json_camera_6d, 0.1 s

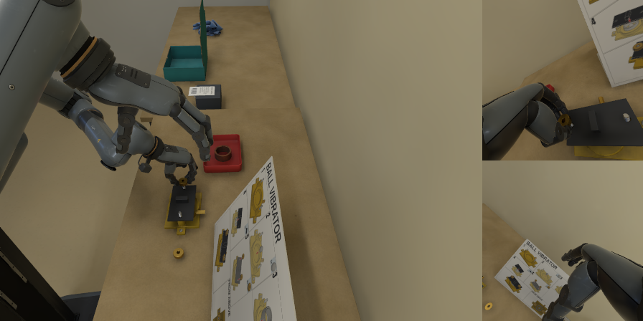R -115 -26 480, 1 74 68, 99 -9 9, 96, tips 17 -13 122, 29 106 123, 6 107 125, -18 107 121. L -174 59 969, 0 74 67, -89 30 -33, 19, tips 17 -28 123, 25 -65 125, 6 -64 125, -13 -42 57. Base. Camera 778, -1 -74 -68
{"right": {"position": [-0.115, -0.026, 0.480], "rotation": [-0.127, -0.671, 0.731, 0.992, -0.090, 0.090], "gripper": 0.096, "thumb": [0.017, -0.013, 0.122], "index": [0.029, 0.106, 0.123], "middle": [0.006, 0.107, 0.125], "ring": [-0.018, 0.107, 0.121]}, "left": {"position": [-0.174, 0.059, 0.969], "rotation": [0.452, 0.595, -0.665, -0.892, 0.305, -0.333], "gripper": 0.019, "thumb": [0.017, -0.028, 0.123], "index": [0.025, -0.065, 0.125], "middle": [0.006, -0.064, 0.125], "ring": [-0.013, -0.042, 0.057]}, "base": [0.000, 0.000, 0.000]}

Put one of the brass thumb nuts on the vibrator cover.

{"right": {"position": [-0.115, -0.026, 0.480], "rotation": [-0.127, -0.671, 0.731, 0.992, -0.090, 0.089], "gripper": 0.096, "thumb": [0.017, -0.013, 0.122], "index": [0.029, 0.106, 0.124], "middle": [0.006, 0.107, 0.125], "ring": [-0.018, 0.107, 0.121]}, "left": {"position": [-0.174, 0.063, 0.973], "rotation": [0.452, 0.595, -0.665, -0.892, 0.305, -0.333], "gripper": 0.005, "thumb": [0.019, -0.042, 0.119], "index": [0.024, -0.058, 0.123], "middle": [0.006, -0.057, 0.121], "ring": [-0.013, -0.042, 0.057]}, "base": [0.000, 0.000, 0.000]}
